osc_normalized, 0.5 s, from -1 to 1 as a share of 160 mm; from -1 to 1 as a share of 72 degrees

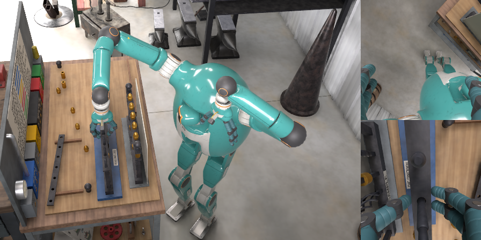R 459 -253 1063, 2 -2 -100, 76 -65 2, 27, tips 0 -22 144, 12 23 146, -12 23 146. L 276 208 1275, 0 0 -100, 0 -100 0, 126, tips 0 75 145, 12 -74 147, -12 -74 147. Base. Camera 1212 689 2446, -55 -39 -73, -63 78 6

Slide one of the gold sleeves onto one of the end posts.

[-0.003, -0.003, 0.180, 0.000, 0.000, 0.000, 0.13, 0.000, -0.090, 0.007, 0.000, 0.085, 0.002, 0.000, 0.085, 0.002, 0.000, 0.000, 0.000, 0.000, 0.000, 0.000, -1.00, 0.000, 0.000, 0.000, 0.000, 0.000, 0.000, 0.000, 0.000, 0.000, 0.000, 0.000, 0.000]
